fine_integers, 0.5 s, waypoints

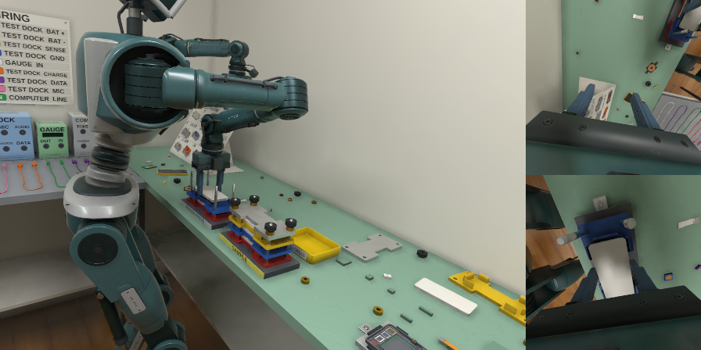R 251 30 896, 0 1 -100, 96 26 0, 56. L 400 310 1129, 1 0 -100, -96 -26 -1, 65. Base. Camera -4 -953 1269, 39 88 -29, 92 -37 11
25086,3003,89632,-19054,-24927,-61,5626,40050,30966,112887,-24947,19030,-56,6454,0,0,0

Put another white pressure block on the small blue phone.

25091,3006,88962,-19064,-24923,-65,4666,40059,30972,112913,-24910,19092,-42,6454,45,28,0
